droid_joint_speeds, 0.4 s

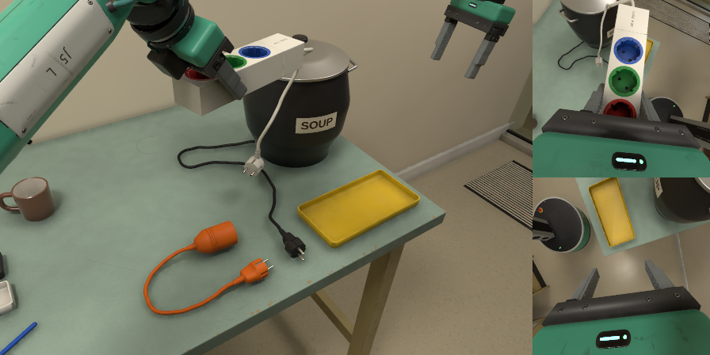R joints 99 68 -87 82 -75 95 -62, 607 -490 311, 4 25 -97, 98 -20 -1, 84. L joints 90 29 -69 89 -80 75 -16, 652 11 387, 14 -58 -80, -98 -22 -1, 55. Torso joints 692. Camera 172 277 655, 63 -46 -63, -58 -82 1

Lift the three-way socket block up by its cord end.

[0.00, 0.00, 0.00, 0.00, 0.00, 0.00, 0.00, 0.24, 0.00, 0.00, 0.00, 0.00, 0.00, 0.00, 0.00, 0.59, 0.000]
